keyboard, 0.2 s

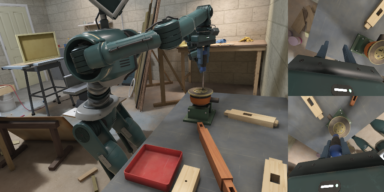R 265 179 893, 1 100 1, -87 1 -50, 28. L 315 269 1092, 30 95 -9, -31 1 -95, 46. Base. Camera 1227, -3 34 94, 100 10 0

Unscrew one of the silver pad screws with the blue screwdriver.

R> q24 x27
